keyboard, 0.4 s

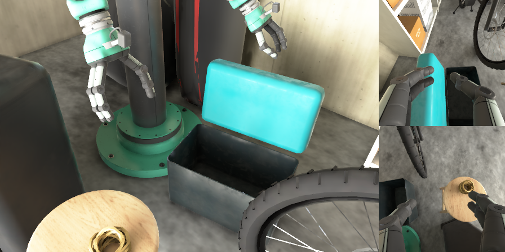R -123 386 549, 33 87 -36, -64 -7 -77, 102, tips 0 -60 147, 12 59 148, -12 59 148. L 281 469 954, 59 75 -30, -56 11 -82, 30, tips 0 24 146, 12 -23 147, -12 -23 147. Camera 1114, 0 63 77, 100 0 0

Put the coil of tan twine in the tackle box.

R> a10 f38 s41 k3 e15 j4 z10 L> d88 r39 w7 k4 e4
